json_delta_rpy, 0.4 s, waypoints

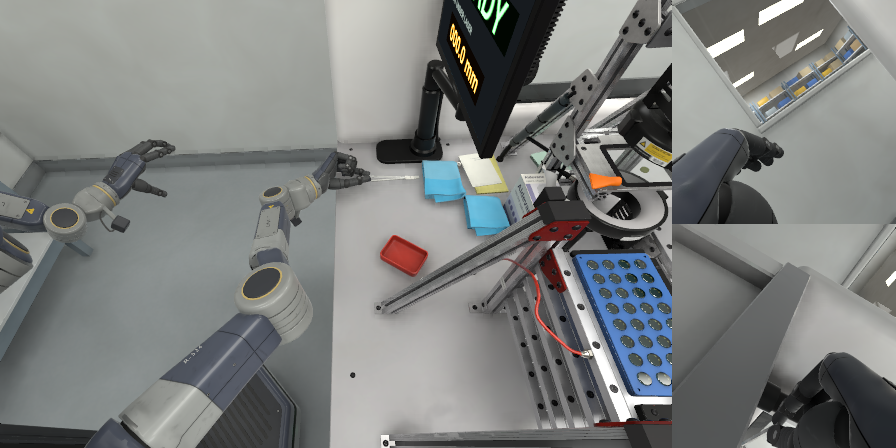R 749 35 39, 72 -67 -18, 68 73 3, 0, tips 15 39 125, 16 54 126, 6 44 66, -10 42 59, -22 41 53. L 398 380 87, 67 23 -71, -67 -24 -71, 96, tips 15 12 123, 21 -106 124, 4 -106 125, -13 -107 122, -28 -104 102. Camera 339 -355 666, 34 45 -83, 72 -69 -8

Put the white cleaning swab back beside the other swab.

{"right": {"position": {"x": 2.1, "y": -1.6, "z": -26.1}, "rotation": {"roll": -1.5, "pitch": 0.9, "yaw": 0.3}, "thumb": {"thumb_x": 0.7, "thumb_y": 7.9, "thumb_z": -2.2}, "index": {"index_x": 1.4, "index_y": -7.5, "index_z": -2.7}, "middle": {"middle_x": 0.0, "middle_y": -1.0, "middle_z": -0.1}, "ring": {"ring_x": -0.1, "ring_y": -0.7, "ring_z": -0.1}, "little": {"little_x": 0.2, "little_y": 0.0, "little_z": -0.1}}, "left": {"position": {"x": 0.0, "y": -0.4, "z": -0.3}}}
